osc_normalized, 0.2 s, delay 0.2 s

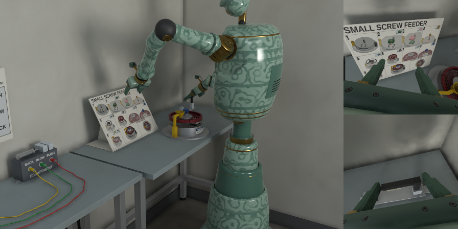R 565 -401 95, 77 0 -64, 1 -100 1, 95. L 478 340 300, 65 -33 -68, -45 -89 -1, 70. Base. Camera -765 1918 784, 51 -81 -29, -84 -54 0

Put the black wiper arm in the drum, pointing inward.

[-0.007, 0.001, 0.003, 0.000, 0.000, 0.000, -0.27, 0.000, 0.000, 0.000, 0.000, 0.000, 0.000, -0.28, 0.000, 0.000, 0.000]
